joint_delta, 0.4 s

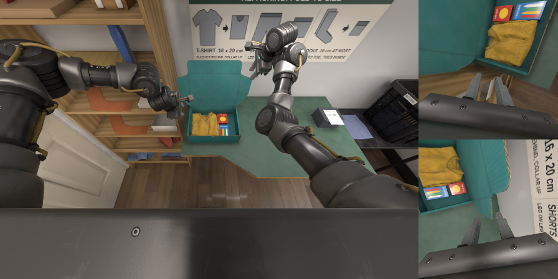R joints 61 -8 23 67 -47 -104 -59, 752 -208 319, 42 17 -89, 90 0 43, 35. L joints 94 26 -110 105 -54 -32 71, 617 138 210, 56 -14 -82, -83 0 -56, 31. Torso joints 832. Base. Head 0 57. Camera 120 0 714, 54 0 -84, 0 -100 0

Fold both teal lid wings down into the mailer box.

R512511495477506517500500 L500500500499500500500500 B500500500
